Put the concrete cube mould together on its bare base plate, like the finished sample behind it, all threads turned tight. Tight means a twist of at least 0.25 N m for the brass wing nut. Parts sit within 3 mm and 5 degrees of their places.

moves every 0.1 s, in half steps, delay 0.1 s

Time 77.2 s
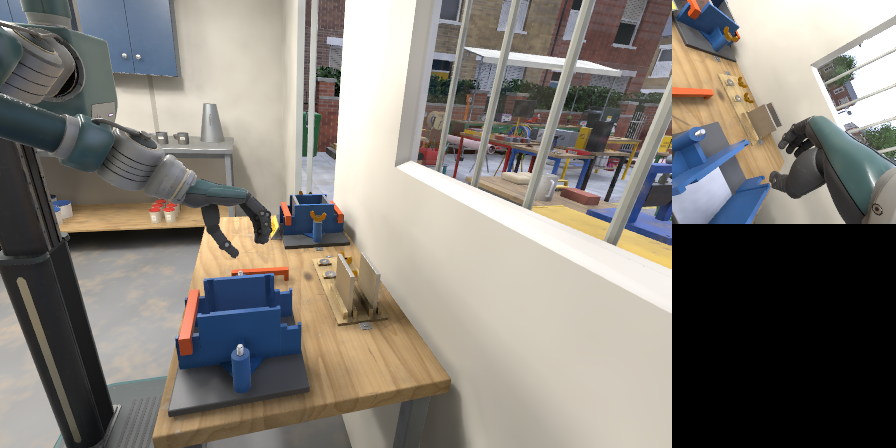C521 R464565387542590487569478569036t515521624i521572625m504572625r488573621l472575609e383490319

R515512552478472504500
R509512555479470506500
R502510560481466508500
R496506564483462508500
R492504565485460509500
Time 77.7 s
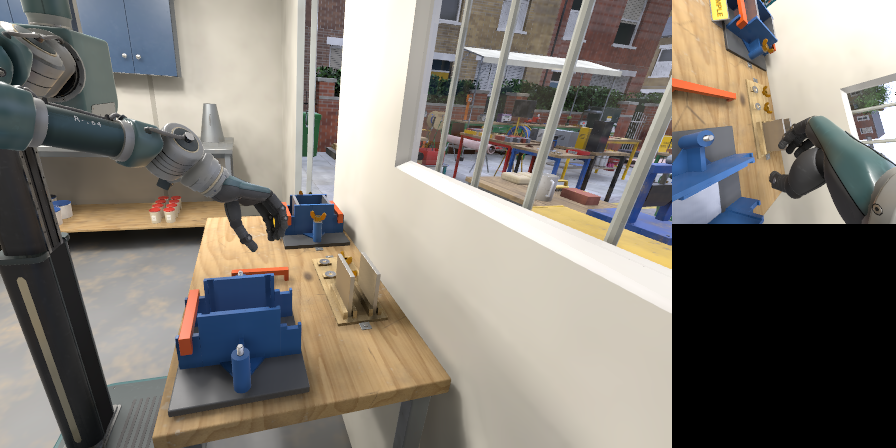C521 R467568400541589481549496587036t515521624i521572625m504572625r488573621l472575609e396502322

R485502567489458509500
R481498569491456507500e536534522
R479494568495456506500e530538521
R475492566499456506500e528536523
R476488562502456504500e526528521
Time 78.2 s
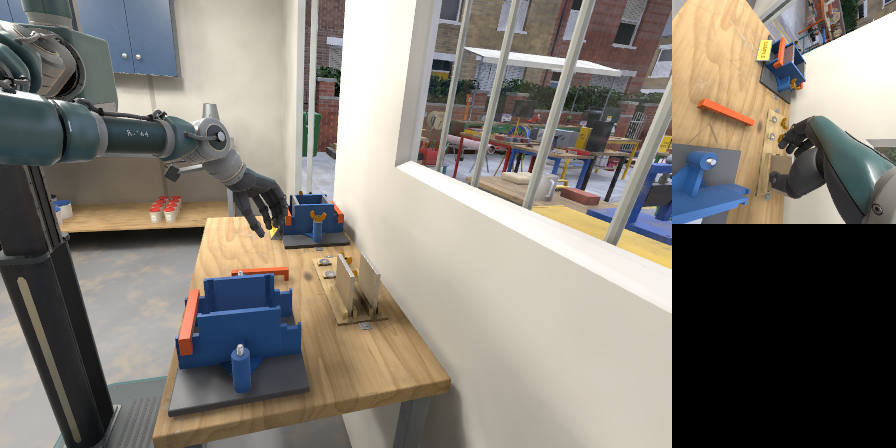C521 R464568418541591490513505599036t515521624i521572625m504572625r488573621l472575609e405511328

R474486560502458502500e524524518
R474484556504462500500e522524520
R477484548506466501500e516524518
R480484540506470501500
R481486534506476499500
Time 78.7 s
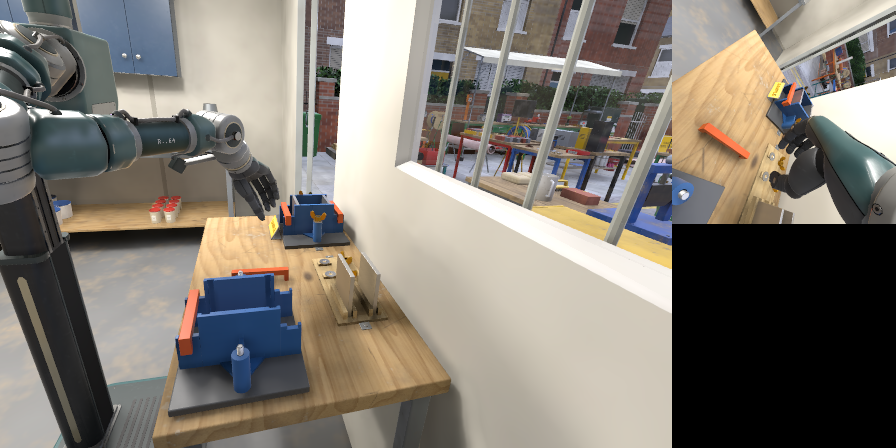C521 R458564432540591507479502598036t515521624i521572625m504572625r488573621l472575609e411517333

R483486528506480499500
R486490523504486498500
R493494513502492500500
R495498508502496500500
hold
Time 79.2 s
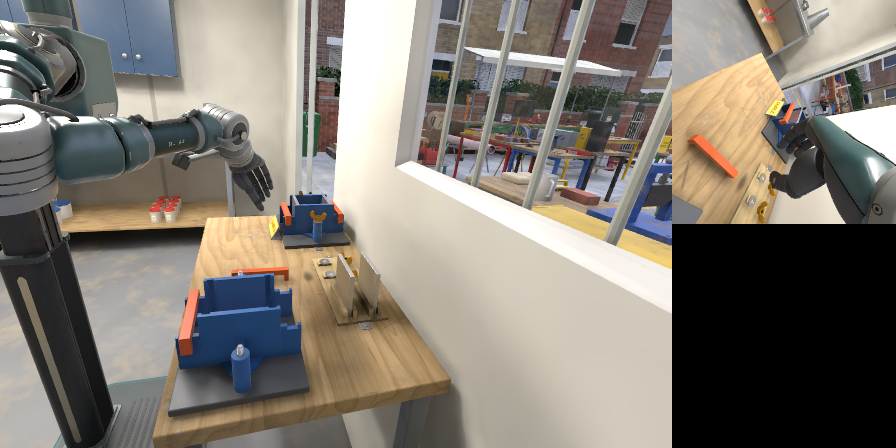C521 R456562437539591516466499594036t515521624i521572625m504572625r488573621l472575609e413519335

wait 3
R496498502
R496498500
R496500500
R496500502
hold
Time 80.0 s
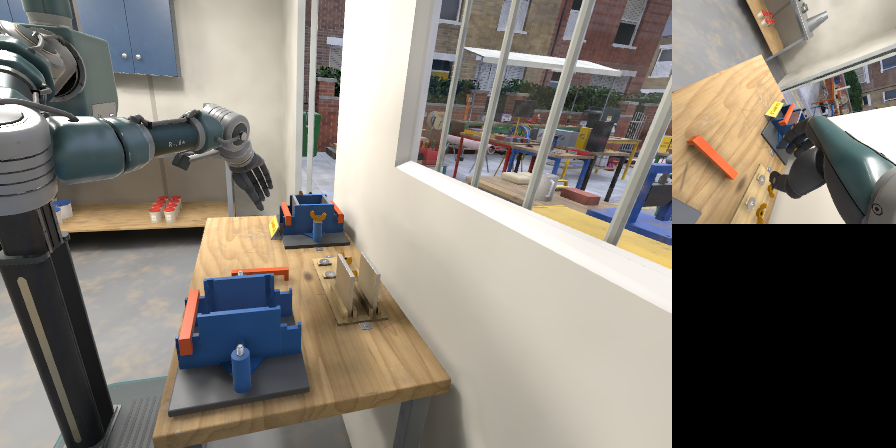C521 R455562437539591516466498594036t515521624i521572625m504572625r488573621l472575609e413518335

hold
R498528502498500502500
R498556502495500508500
R502568502493498527500
R506562503494498546500
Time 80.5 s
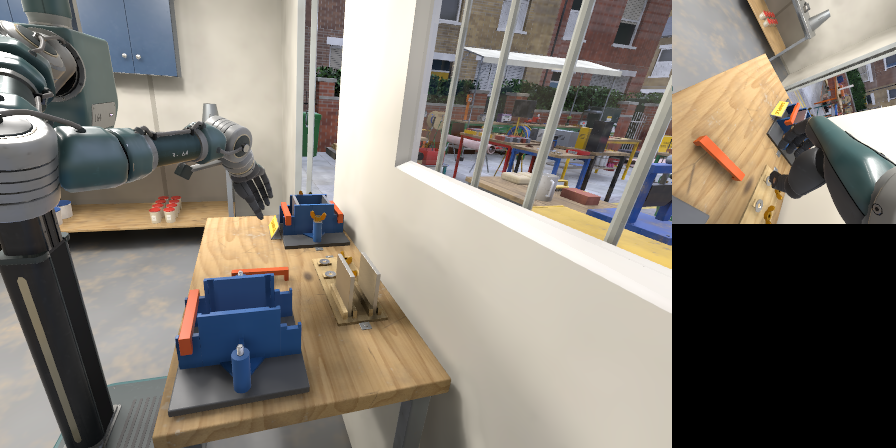C521 R455571437532594514465498594036t515521624i521572625m504572625r488573621l472575609e414522337

R508564505493498554500
R504572504493496548500
R500576502495498532500
R496578502496500518500
R496574500
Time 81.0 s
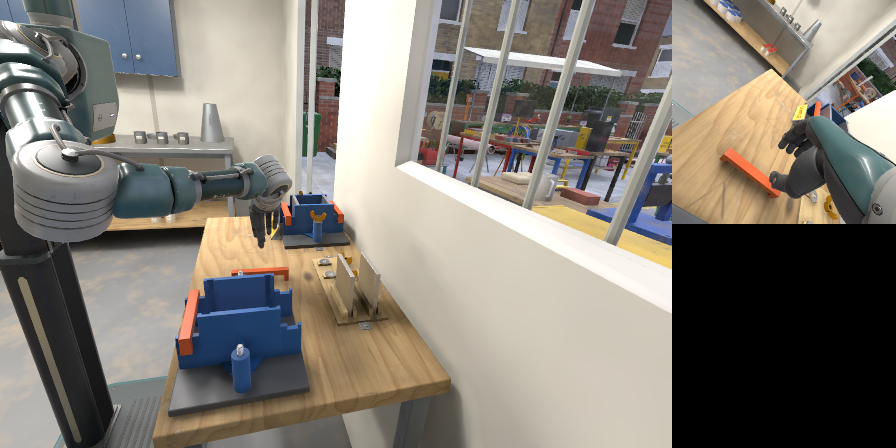C521 R456590438497599510466490593036t515521624i521572625m504572625r488573621l472575609e420532348

R498568502
R498556500
R498544502
R498524500500500500500
hold
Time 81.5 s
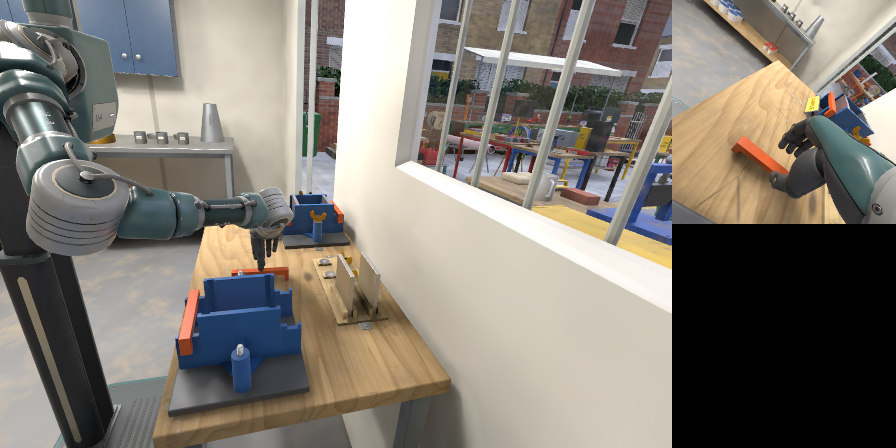C521 R456603437496599510466490593036t515521624i521572625m504572625r488573621l472575609e419538351

R498498502
hold
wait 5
R494514503500498498500t500505500i500496500m500496500r500495500l500495500
R490530503
R490534503m500496500r500495500l500495500
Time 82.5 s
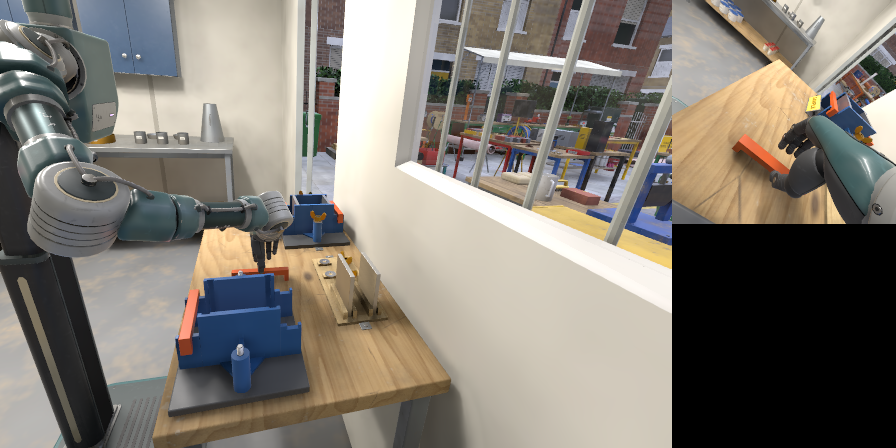C521 R455606438497599510465490593030t515524624i521569625m504570625r488569621l472571609e418539352

R496526502500500500500t500504500i500496500m500496500r500495500l500495500
R498516502m500496500r500495500l500495500
Rt500503500i500496500m500496500r500495500l500495500
Rt500499500i500496500m500496500r500495500l500495500
Ri500496500m500496500r500495500l500495500
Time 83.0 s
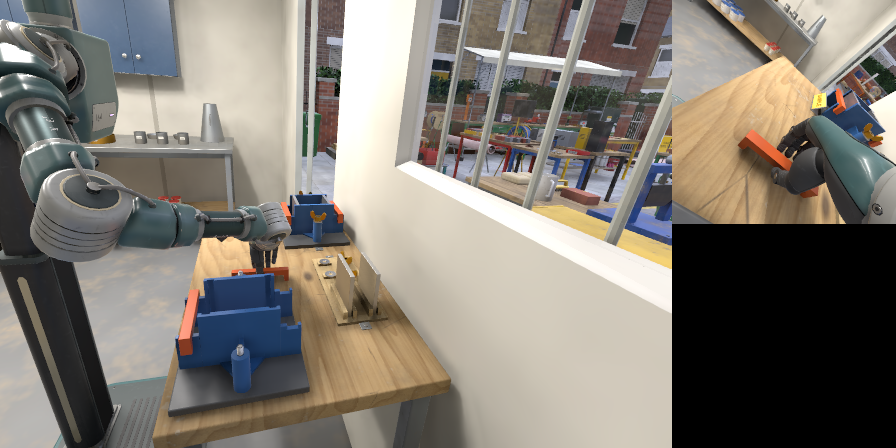C521 R455610438497599510465489593022t515527624i521564625m504564625r488562621l472564609e418541353

Ri500496500m500496500r500495500l500495500
Rt500499500i500496500m500496500r500495500l500495500
Ri500496500m500496500r500495500l500495500
Ri500496500m500496500r500495500l500495500
Ri500496500m500496500r500495500l500495500
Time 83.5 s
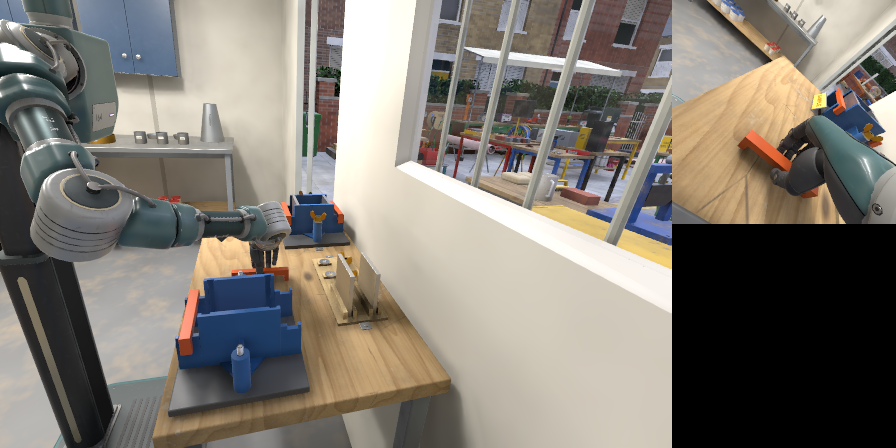C521 R455610438497599510465489593018t515525624i521558625m504558625r487554622l472556609e418541353

Ri500501500m500496500r500499500
Rm500495500
Rm500495500
Rt500510498i500496499m500499499r500499499
Rt501520495i499490497m501498498r500498499
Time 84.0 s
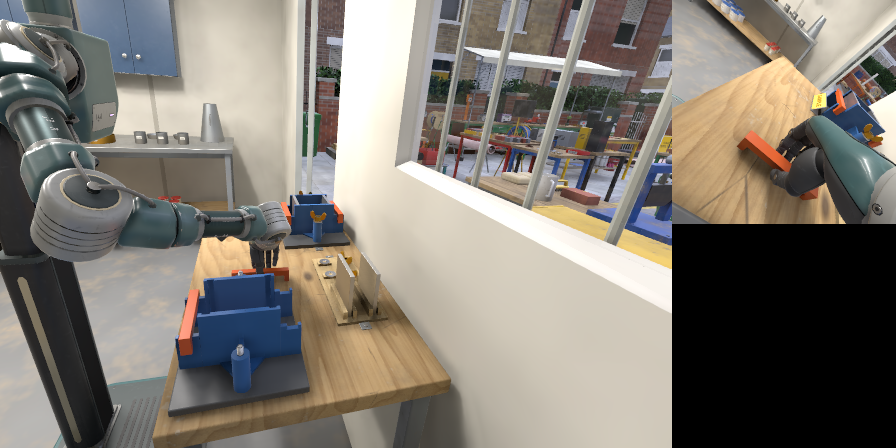C521 R455610438497599510465489593016t515525624i521558625m504553626r487553622l472552609e418541353

Rt502530490i499485495m501495496r500497499
Rt502529490m501492496r501497499
Ri499485494m500491495r501496498
Rm500491496
Ri499484494
R498498500
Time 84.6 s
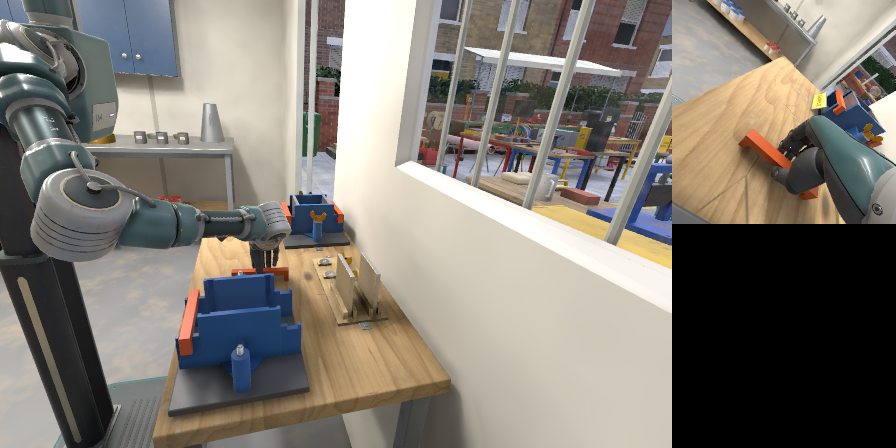C521 R455610438497599510465489593012t516528624i522557626m503554625r488553621l472552609e418541353

hold
hold
hold
R501470494500506500500
R508440483500516500500
R522418460500536498500
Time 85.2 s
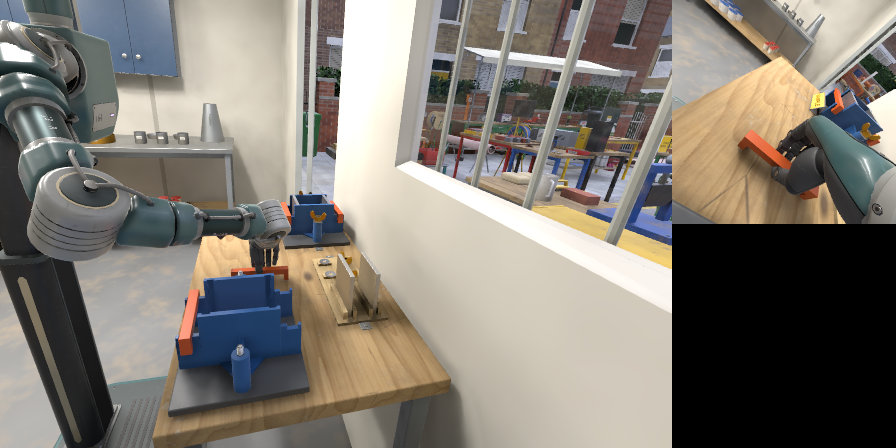C521 R456604436497599510470489595012t516528624i522556626m503554625r488552621l472552609e417538350

R532418437500554498500e467434424
R540426421498566500500e459424422
R540434420498570500500
R542442422498570500500
R542442422500570500500
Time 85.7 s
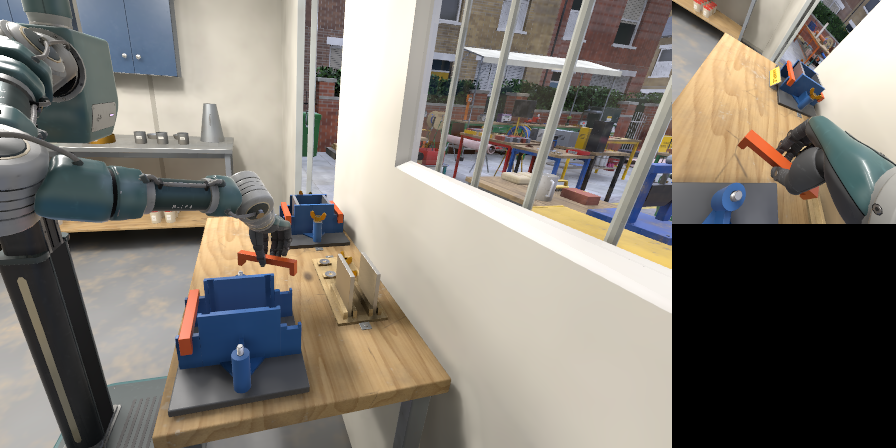C521 R466587417503600509524491597012t516528624i522556626m503554625r488552621l472552609e407521332

R542442420500572500500
R540442420498572500500
R540446421498570500500
R539454425500568500500
R535482433500562502500
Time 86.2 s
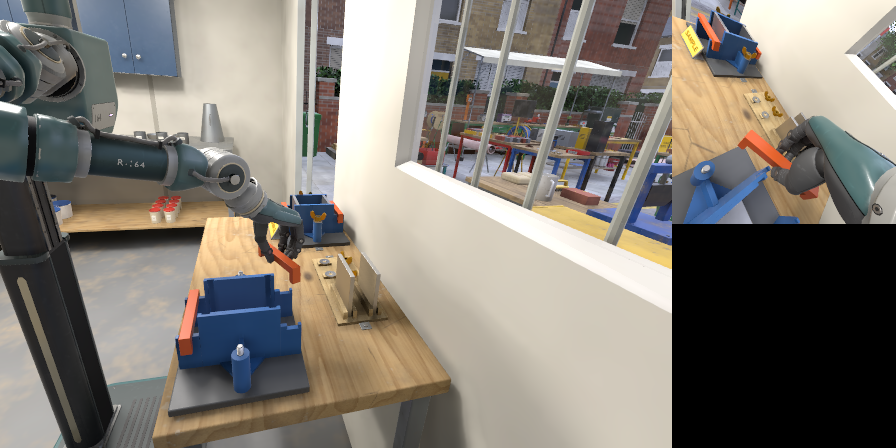C521 R477574396507600505575491565012t516528624i522556626m503554625r488552621l472552609e398506324

R530514443500552502500
R520544464498534502500
R508556483498518500500t501528490i498484493m501491495r500498499
R500554496500508500500
R498542500
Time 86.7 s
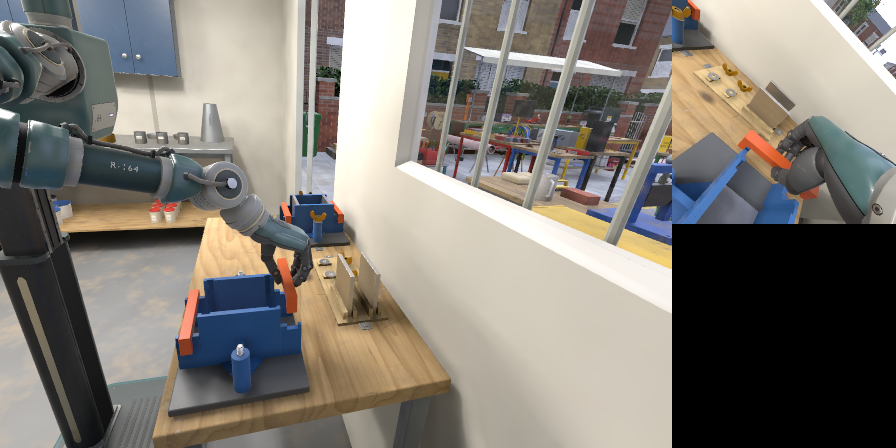C521 R482584387507600503590492542012t516528624i523556626m503554625r487553621l472552609e398509324

R496522502
hold
R496498502
hold
hold
hold
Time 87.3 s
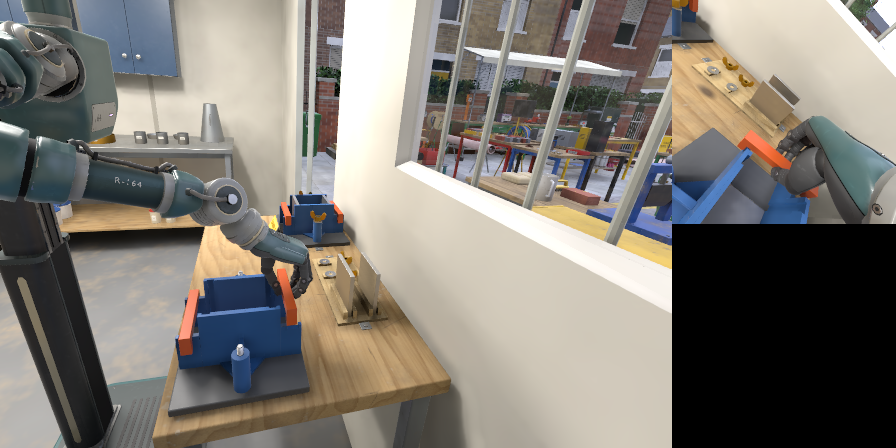C521 R482587387507600504590492542012t516528624i523556626m503554625r487553621l472552609e398511325

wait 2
R502500500500502500500
R506504501502504500500
R506504501
R500502502
R496504502
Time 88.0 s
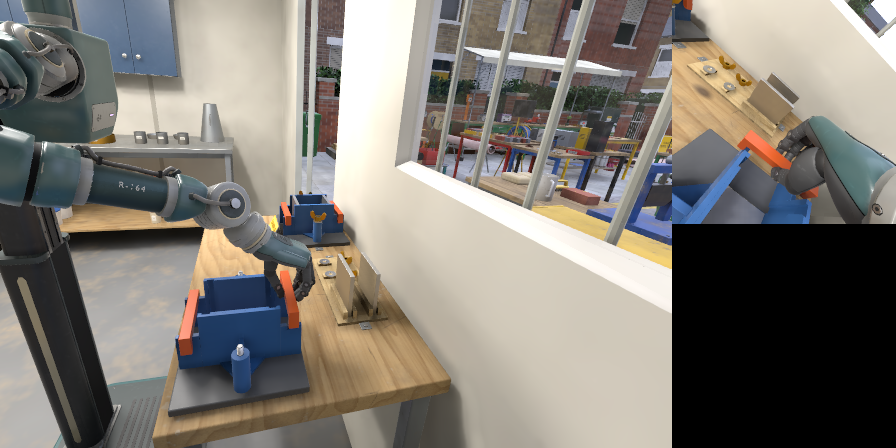C521 R483589387507600505591492540012t516528624i523556626m503554625r487553621l472552609e399512325

R496512502
R496518502
R498520502
R498518502
R496516502i497483492r501497499
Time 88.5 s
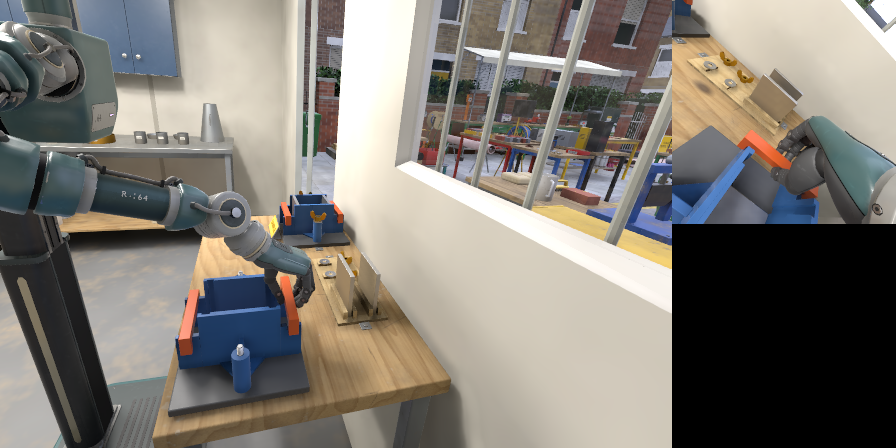C521 R483593387507600504591492540012t516528624i523556626m503554625r487553621l472552609e399515326

R496516502
R498510502
R498504502i500485493
hold
hold
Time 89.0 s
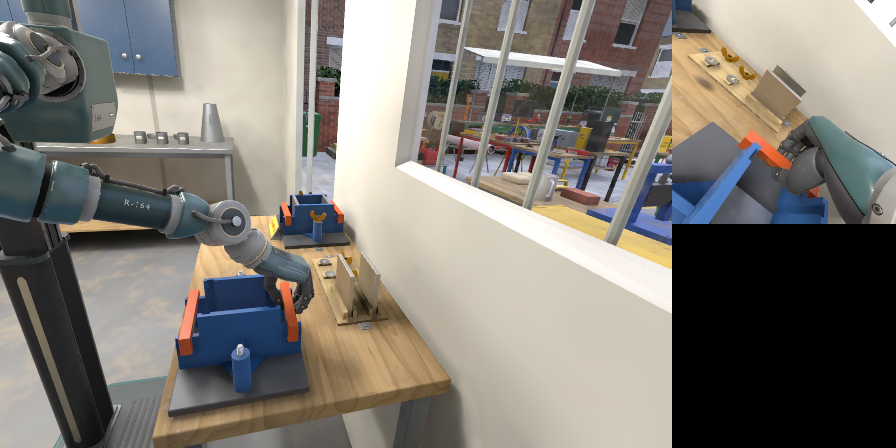C521 R483596387507600504591492540012t515528624i522556625m503554625r488552621l472552609e400516327

hold
Rt500515496i498492497m501496498r500499500
Rt499500500i499500500m500499500r500499500
Rt500499500i500501500m500501500r500501500l500501500
R496494502t500499500i501502500m500502500r500502500l500502500
R496474502t500499500i501502500m500502500r500503500l500503500
R498452502t500498500i500502500m500503500r500503500l500504500
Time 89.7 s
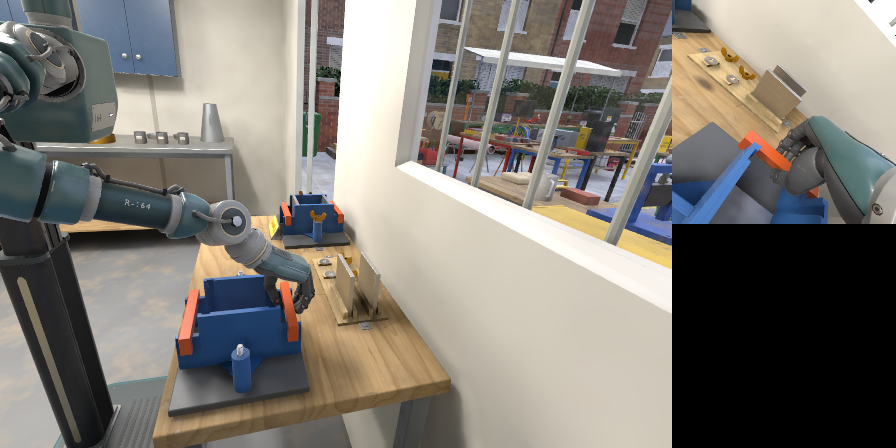C521 R483595387506600504591492540017t515525625i522558625m503556625r488554622l472554609e399515326

R498436502500500498500t500494500i500509500m500512500r500511500l500509500
R496434502t500492500i499513500m500513500r500516500l500518500
R498444502t500496500m500513500
R498460502t500501500r500509500l500511500
R498478502m501503500l500505500
